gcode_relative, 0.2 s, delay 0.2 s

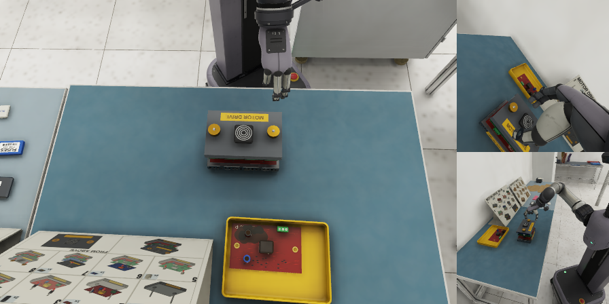R 425 -236 227, 1 0 -100, 90 -44 1, 50, tips 12 8 104, 20 71 105, 5 71 105, -8 34 55. Base. Camera 711 -471 775, -34 13 -93, 47 88 -5

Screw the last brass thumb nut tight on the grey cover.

G91 G1 X0.0 Y0.0 Z0.0 A0.0 B0.0 C0.0 S50.1
